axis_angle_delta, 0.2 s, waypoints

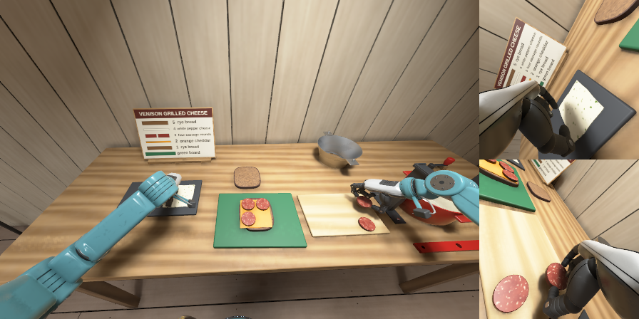R 537 -394 48, 1 1 -100, 77 64 1, 29, tips 16 17 107, 16 78 108, 6 44 73. L 464 310 61, 1 34 -94, -98 -18 -7, 24, tips 16 -20 107, 16 -74 108, 6 -44 74. Base. Camera 138 12 553, 75 10 -66, 14 -99 0

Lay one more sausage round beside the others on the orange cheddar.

right position: 0.0 0.0 0.4; rotation: 0.50 0.85 -0.18 0.1; gripper: 2.8; thumb: 0.0 0.0 0.0; index: 0.0 0.0 0.0; middle: 0.0 0.0 0.0
left position: 0.0 0.0 0.0; rotation: -0.26 0.19 -0.94 0.8; gripper: 2.3; thumb: 0.0 0.0 0.0; index: 0.0 0.0 0.0; middle: 0.0 0.0 0.0
base: 0.0 0.0 0.0
